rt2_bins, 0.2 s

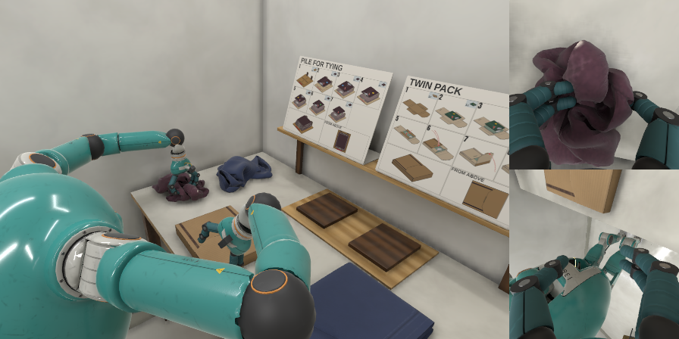R 301 -193 183, -14 60 -79, 5 -79 -61, 76, tips 0 -47 145, 12 46 147, -12 46 147. L 562 322 38, 2 -8 -100, -100 -5 -2, 48, tips 0 34 129, 12 -32 131, -12 -32 130. Base. Camera -79 -715 757, 63 62 -47, 70 -72 -1

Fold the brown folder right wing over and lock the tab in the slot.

0 128 128 128 128 128 128 102 128 128 128 128 128 128 128 128 128 126 122 123 128 128 126 176 128 122 127 128 132 127 128 132 127 128 128 128
